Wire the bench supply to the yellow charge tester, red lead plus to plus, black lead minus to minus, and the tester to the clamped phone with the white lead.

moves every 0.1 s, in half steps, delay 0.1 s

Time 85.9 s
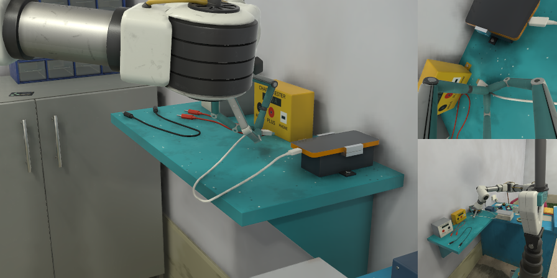C518 R528586520551583524425556465000t500497665i506503668m493503667e500524415

R503490532506506484500
R501492523
hold
hold
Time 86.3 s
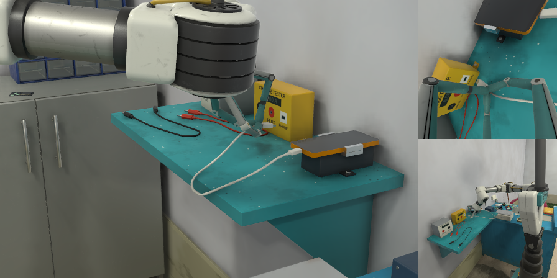C518 R529585524557578525428562469000t500497665i506503668m493503667e501525418

R497498503
hold
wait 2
R502496513503504494500
R505496524504506490500
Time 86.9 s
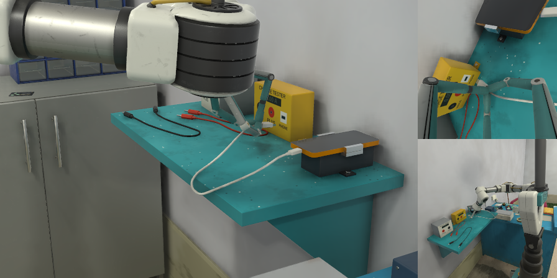C518 R529585524557578525428562469000t500497665i506503668m493503667e501525419

R508496529505506488500
R508498529504504490500
R509498522
R506498517
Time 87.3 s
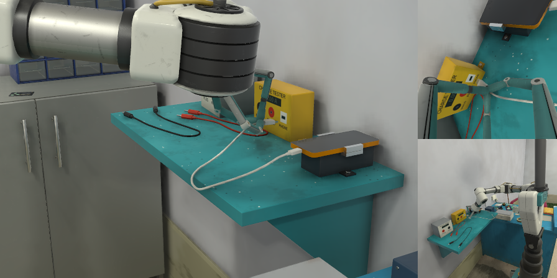C518 R531584528562574525431567473000t500497665i506503668m493503667e501526423

R505498510
hold
hold
hold
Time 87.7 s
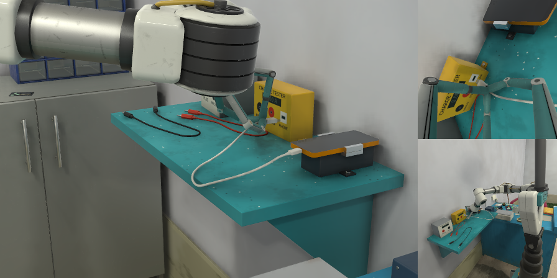C518 R532584530563574525432568473000t500497665i506503668m493503667e502526425

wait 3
R502496504500502494500
R503496506503502491500
R505496507502504489500
R506498505502504489500
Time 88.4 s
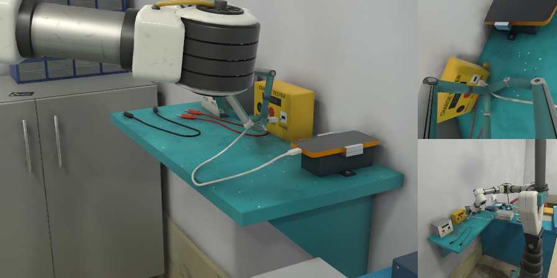C518 R533584531565572525433570474000t500497665i506503668m493503667e502526425

R506498505503502491500
R507498507
R506498505
R507498504
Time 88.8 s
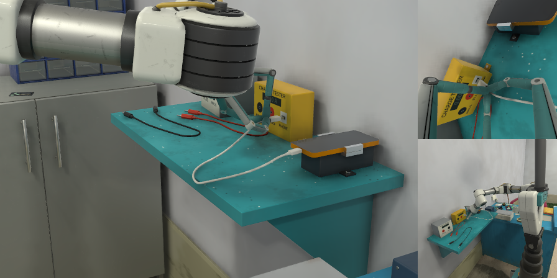C518 R535584532569568525436573476000t500497665i506503668m493503667e502527426

R504498504
hold
hold
hold
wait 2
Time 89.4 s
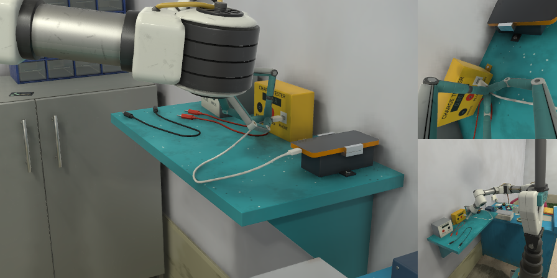C518 R535584532569568525436573476000t500497665i506503668m493504667e502527426

hold
R507496507
R516496509
R522496512e502494504
R523498513e502494504
R517498511
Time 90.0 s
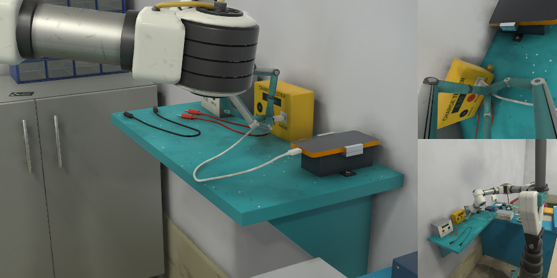C518 R537584533569568525436573476000t500498664i506504667m493505667e502526427

Rm509494494
hold
Rm509493495
hold
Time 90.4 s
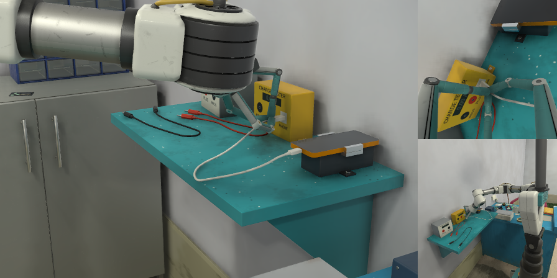C518 R538583533569568525436573476000t500499663i507505667m493506666e502526427

hold
R504500504
R497500500
R493500499
R491500497
hold
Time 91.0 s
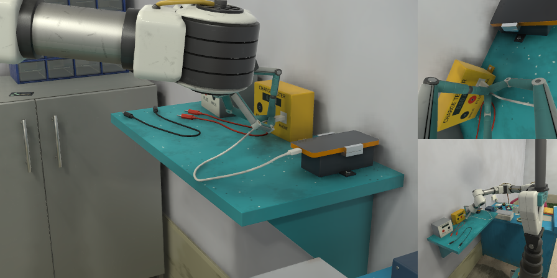C518 R537584533569568525436573476000t500498664i507504668m493504667e502526427

R493498499
R494498500
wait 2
Rt500503499i490495494m508496495
Rt500497500i497499496m503499497
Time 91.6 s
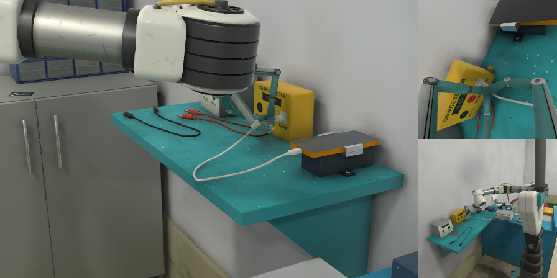C518 R537584533569568525436573476000t500497665i507503668m493503668e502526427

Rt500490502i504503498m496503499
Rt500488503i507505500m494505500
Ri507505501
hold
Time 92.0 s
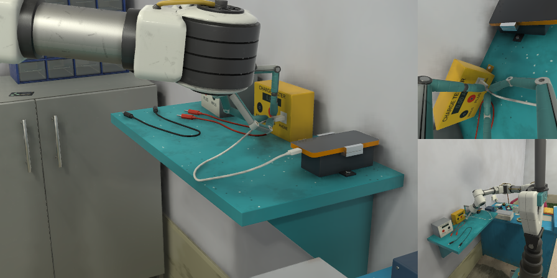C518 R536584533569568525436573476014t500486667i512507667m488507667e502526427

Ri501500500
hold
R496492499
R491482497
R483470498499496501500
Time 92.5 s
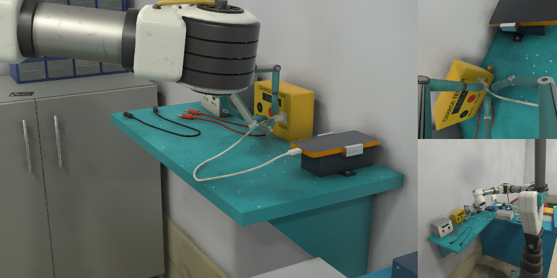C518 R536583532569568525436573476018t500485668i514508667m487508667e502526427

R475464501497488503500
R469464504497478506500
R466470510496468507500
R465478514495460509500
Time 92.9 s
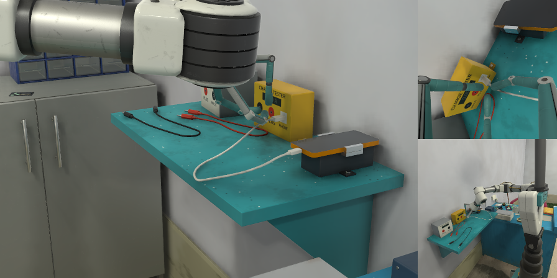C518 R532578533564570531437571468018t500485668i514507667m487508667e502523423

R465486517495456509500
R464490518495454509500e494488462
R465492520493454510500
R465494523493454510500
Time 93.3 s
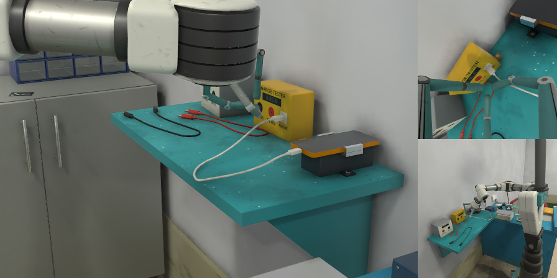C518 R526576536552574542443567453018t500485668i514507667m487508667e501521419

R467496524492454509500
R467498524493452507500
R467498524492452506500
R467500524492454506500
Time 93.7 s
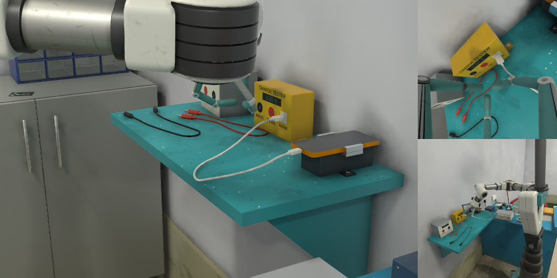C518 R519576541534579551457561434018t500485668i514507667m487508667e501520416

R468500525492454506500
R467502527490454505500
R467502527490454505500
R467502527489454503500
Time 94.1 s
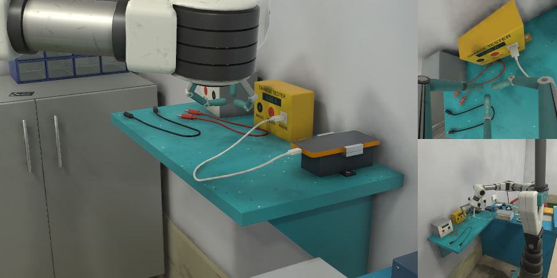C518 R513577545518583553475556421018t500485668i514507667m487508667e501521418

R470504527489454503500
R470504527489452503500
R471506528489454500500
R471506528489454500500
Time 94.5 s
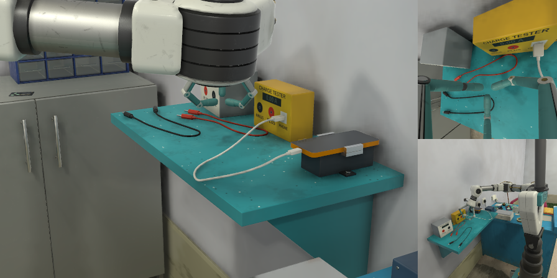C518 R507579549502587550496550413018t500485668i514507667m487508667e502523425

R471506528490454499500
R471506528489454498500
R473508529489454498500
R474508528489454498500
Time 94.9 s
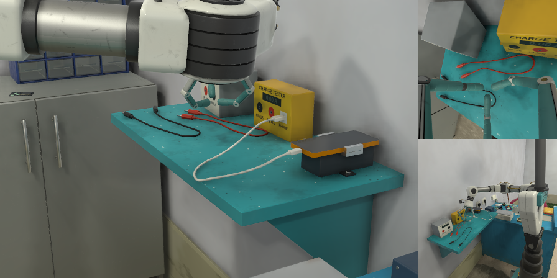C518 R502580553490590543520544412018t500485668i514507667m487508667e502524434

R476510529490454496500
R478510529488454495500
R480510530488454495500
R483512530490454493500
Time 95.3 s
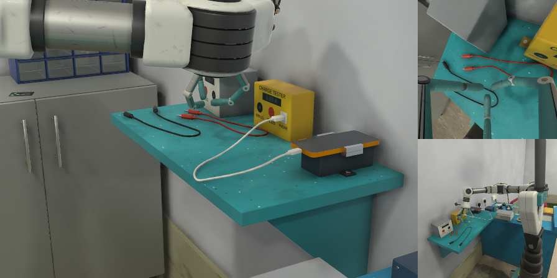C518 R498582557482593533544538418018t500485668i514507667m487508667e501523445

R486514530490454493500
R490516532491454492500
R496516534491454492500
R507520537493460493500
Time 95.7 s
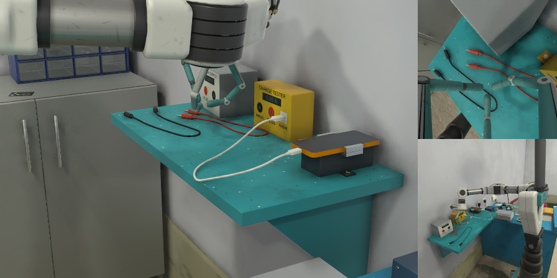C518 R496585561478595524563532430018t500485668i514507667m487508667e500523454

R520524537495470493500
R530524533497480494500
R534520526
R526514516
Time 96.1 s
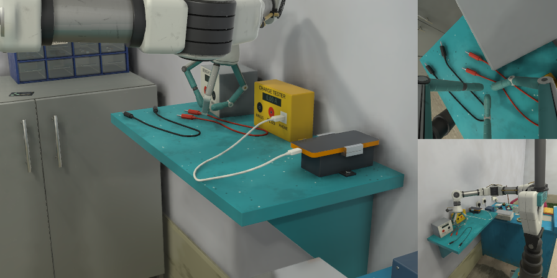C518 R501589567478596517576528441018t500485668i514507667m487508667e496523468

R516508509
hold
hold
hold
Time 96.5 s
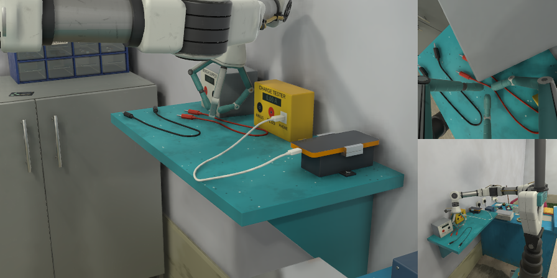C518 R503591568478596517576528441018t500485668i514507667m487508667e495523470

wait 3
R510500501499500499500
R523504499497500497500
R533510500495500493500
R534516499494500492500
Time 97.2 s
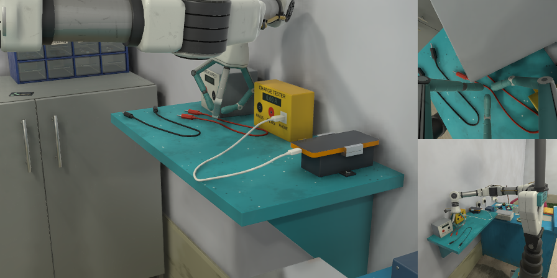C518 R505591568479596516576527441018t500485668i514507667m487508667e495523470

R528522499
R520524499
R511520500
R504514501t500503500i497499500m502499500
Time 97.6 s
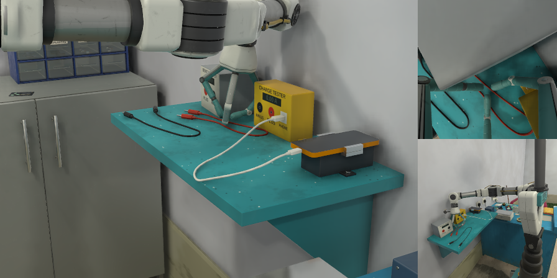C518 R511595567482597514577523440018t500485668i514507667m487508667e494523473

R500508500t500505500i495498500m504498500
R501504499t500505500m504498500
Rt500505500i496498500m504498500
R503502497t500505500i496498501m504498501
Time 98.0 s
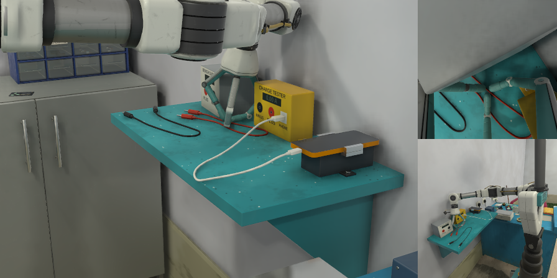C518 R511597567482597514577523441008t500490668i509505667m491505667e494524473

Rt500505500i496498501m504498501
R499502499t500505500i496498500m504498500
R488502495t500500499i495497500m504497500
R478502491t500500499m505497499
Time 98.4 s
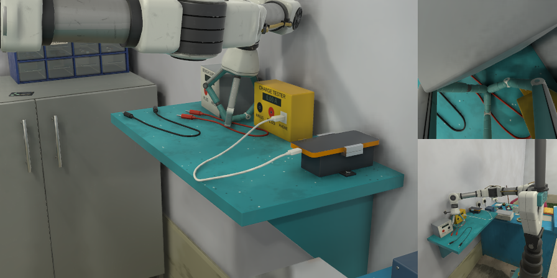C518 R511596567482597514577523441001t500494668i506504668m494504668e494524473

R463502484i499499499
R451502479t500503498i496499497m504499497
R448502471t500506496i492497495m507497495
R451500465500504500500t500509495i488495493m510495493
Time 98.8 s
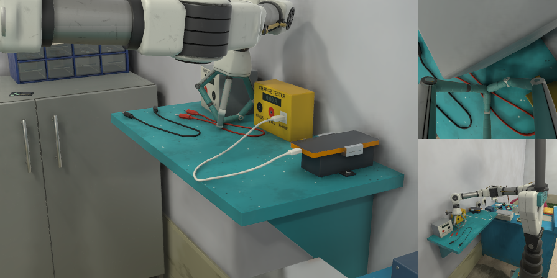C518 R505597564482597514577522441000t500493667i506502668m495502668e496525467

R460498455501510501500
R471498449500518503500
R487498444502524504500
R499498442502526504500e517500426
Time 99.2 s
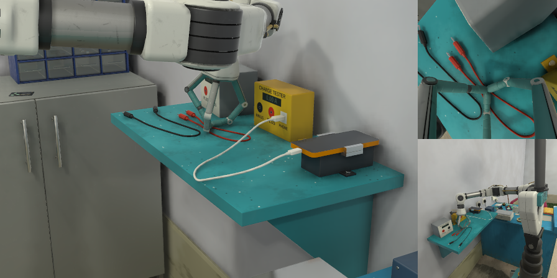C518 R500597557483597516573523436000t500495666i506502667m495502667e499525459

R508498442503526503500
R513498444503522503500
R515498451501518501500
R514500458500512503500
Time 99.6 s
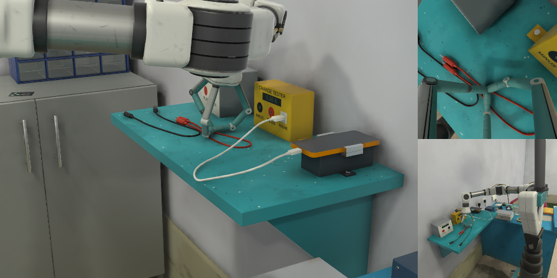C518 R502597548484597520563525426000t500495666i506502668m495502667e501525446

R510500468499508501500
R506500479
R502498489500502500500
R500498494
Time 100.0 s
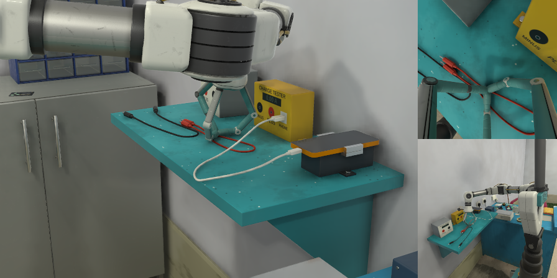C518 R504597542484597521559526423000t500495666i506502668m495502667e502525440

hold
hold
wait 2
R496500499500508500500
R496500496500518500500
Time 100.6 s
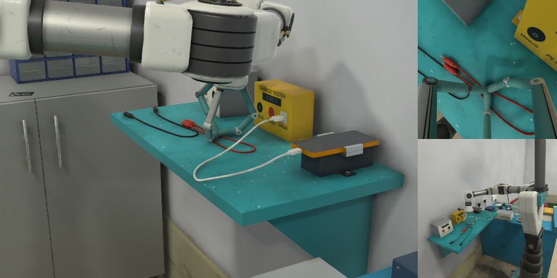C518 R504597542484597521559526423000t500495666i506502668m495502667e502525439

R495500493500528500500
R494498492500536500500
R494498492500542500500
R494500492500544500500
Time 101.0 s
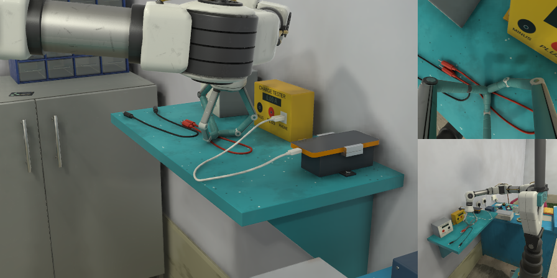C518 R504597541487597523548526416000t500495666i506502668m495502667e502525436

R494500492500540500500
R493500493500534500500
R494498495500526500500
R496498496500518500500
